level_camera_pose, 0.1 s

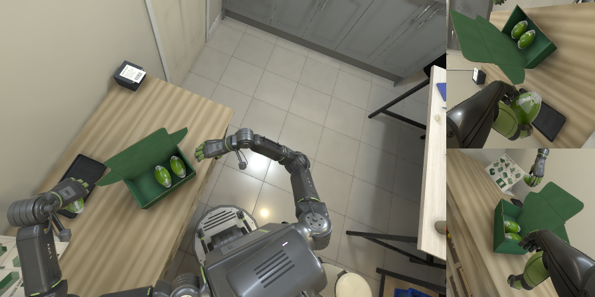R 9 900 253, -21 98 -3, -97 -21 -15, 66, tips 15 6 124, 21 87 125, 4 88 126, -12 88 122, -28 90 109. L -467 789 62, -54 84 -7, -58 -43 -69, 52, tips 15 -10 125, 21 -76 126, 4 -78 125, -13 -76 121, -27 -73 109. Base. Camera 1885, 8 94 32, 100 -9 0
R502725313479598497403479485066t500500500i500500500m500500500r500500500l500500500 L383697266446584493442457431052t500500500i500500500m500500500r500500500l500500500 B500500500

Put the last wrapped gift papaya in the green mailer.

Rt500499500 L397695262445583491437452439037t499487499i500509499m500503500r500502500
